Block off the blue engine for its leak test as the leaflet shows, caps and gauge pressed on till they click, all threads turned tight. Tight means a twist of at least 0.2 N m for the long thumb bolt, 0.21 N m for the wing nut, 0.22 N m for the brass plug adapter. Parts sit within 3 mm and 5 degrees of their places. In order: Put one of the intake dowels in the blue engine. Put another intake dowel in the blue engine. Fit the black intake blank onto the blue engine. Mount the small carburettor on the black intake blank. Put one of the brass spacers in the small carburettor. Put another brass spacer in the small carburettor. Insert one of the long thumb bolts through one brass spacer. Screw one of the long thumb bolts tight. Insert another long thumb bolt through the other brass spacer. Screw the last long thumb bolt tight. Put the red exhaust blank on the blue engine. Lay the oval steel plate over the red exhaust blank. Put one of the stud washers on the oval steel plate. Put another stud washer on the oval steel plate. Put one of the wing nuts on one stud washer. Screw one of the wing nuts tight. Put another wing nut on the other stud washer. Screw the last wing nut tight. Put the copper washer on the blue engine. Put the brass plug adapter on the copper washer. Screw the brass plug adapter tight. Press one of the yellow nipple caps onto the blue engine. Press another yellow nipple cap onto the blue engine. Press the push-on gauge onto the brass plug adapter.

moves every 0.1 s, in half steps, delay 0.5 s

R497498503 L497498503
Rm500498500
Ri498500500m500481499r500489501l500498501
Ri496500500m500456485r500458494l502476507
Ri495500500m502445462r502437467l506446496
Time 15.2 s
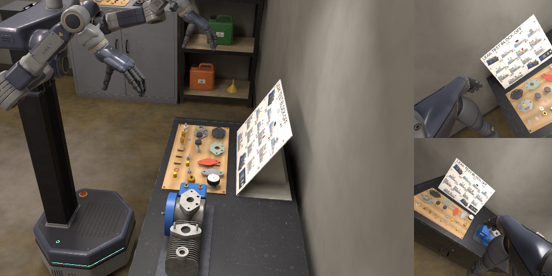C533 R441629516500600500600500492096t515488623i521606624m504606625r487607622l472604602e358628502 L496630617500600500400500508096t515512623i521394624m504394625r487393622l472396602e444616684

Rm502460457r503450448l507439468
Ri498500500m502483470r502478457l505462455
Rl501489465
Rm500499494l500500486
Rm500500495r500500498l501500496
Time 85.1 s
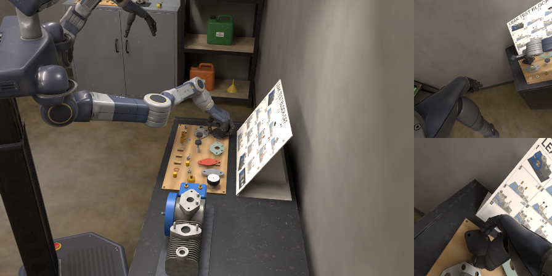C533 R521715597500600500600500493055t515511624i524581625m506581625r490540564l479539558e463653526 L434630647500600500405500467096t515512623i521394624m504394625r487393622l472396602e356626673

R500484498t500507500m500497500r500501498l500501498
R496474491
R493468477
R490462453
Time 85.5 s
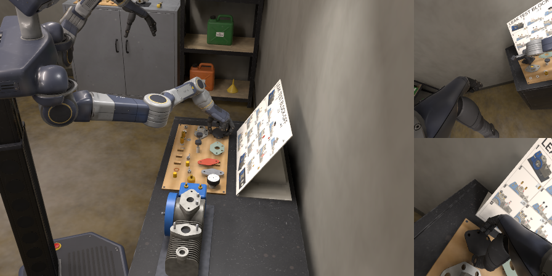C533 R521715597500600500600500493054t515511624i524580625m506580625r490540561l479540555e463653526 L434630647500600500405500467096t515512623i521394624m504394625r487393622l472396602e356626673

R486458425e525484417
R484456405e523480399
R482460397
R480464396
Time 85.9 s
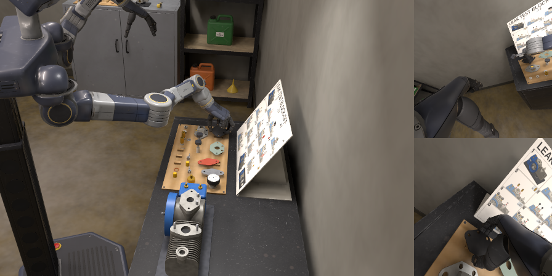C533 R521712596500600500600500493054t515511624i524580625m506580626r490541559l479541553e463652525 L434630648500600500405500467096t515512623i521394624m504394625r487393622l472396602e356626673

R480464398
R480466398e489488402
R480470396e483482403
R480472396
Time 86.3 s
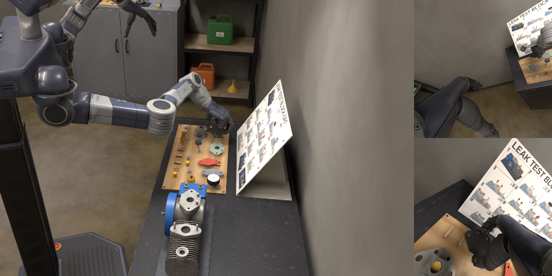C533 R518703580501600500600499493054t515511624i524580625m506580626r490541559l479541553e468649508 L434630647500600500405500467096t515512623i521394624m504394625r487393622l472396602e357626673

R480472396
R482470396e459490406
R480472396e452490408
R480474396e447490417
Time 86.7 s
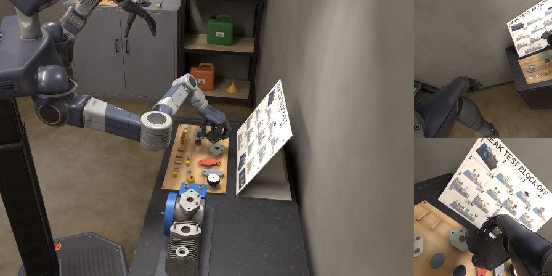C533 R514695558501600500600499493054t515511624i524580625m506580626r490541559l479541553e467647485 L434630647500600500405500467096t515512623i521394624m504394625r487393622l472396602e356626673

R480476398e440496419
R480476398t501507500i499497500m500496499r499501499e432498423
R480476396e425494426
R480478396e423496435
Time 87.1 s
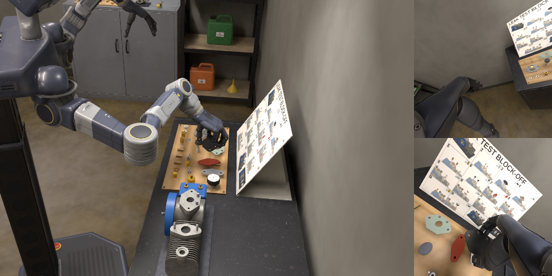C533 R510689535501600500600499493054t515511624i524580625m506580626r490541559l479541553e460645464 L434630647500600500405500467096t515512623i521394624m504394625r487393622l472396602e357626673

R480476398e418500440
R480478396e415500449
R480480396e415502457
R480484396e417508467
